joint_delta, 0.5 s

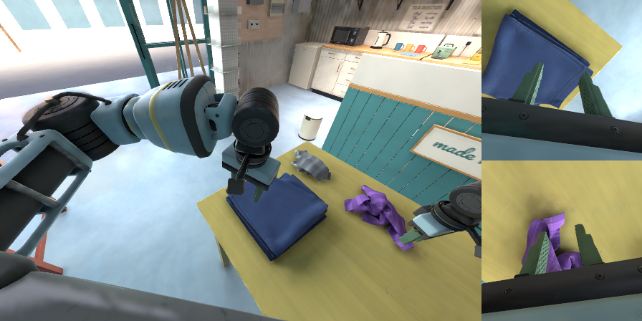R joints 79 75 -70 100 80 -80 4, 438 -467 869, 0 1 -100, -34 94 1, 37. L joints 117 18 -85 108 94 -98 66, 413 34 1040, 6 6 -100, 41 91 8, 50. Torso joints 450. Base. Head 9 43. Camera 170 12 1369, 72 11 -68, 15 -99 0

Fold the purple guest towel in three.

R490496496492495511491500 B500500500
